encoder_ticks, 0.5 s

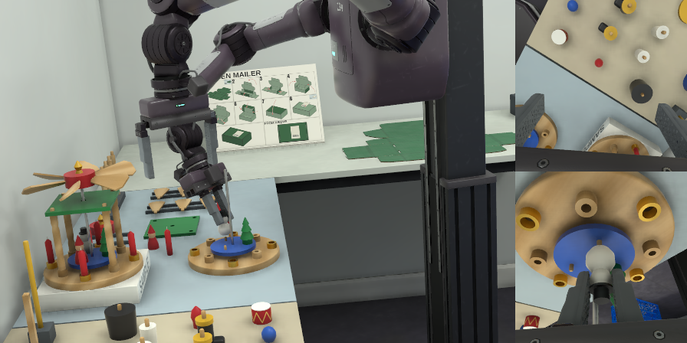R joints 73 41 -100 90 -63 16 11, 409 -104 89, -30 40 -86, -80 -60 0, 20. L joints 129 44 -129 98 -75 25 69, 505 270 321, 0 0 -100, 93 36 0, 110. Torso joints 783. Base. Camera 557 1578 649, -13 -96 -26, -98 16 -9
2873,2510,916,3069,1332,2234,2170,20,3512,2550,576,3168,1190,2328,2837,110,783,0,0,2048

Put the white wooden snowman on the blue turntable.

2858,2501,911,3050,1346,2234,2157,0,3512,2550,576,3168,1190,2328,2837,110,783,0,0,2048
